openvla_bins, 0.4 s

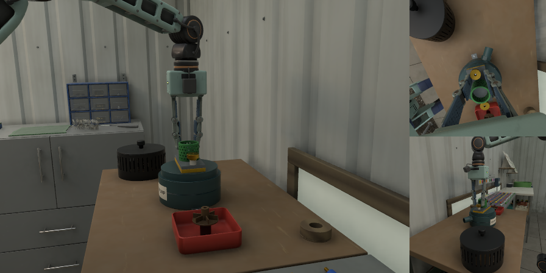R -46 10 911, 0 98 21, 97 -5 22, 36. Camera 326, -2 -98 -19

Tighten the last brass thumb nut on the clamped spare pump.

117 126 138 128 128 128 63
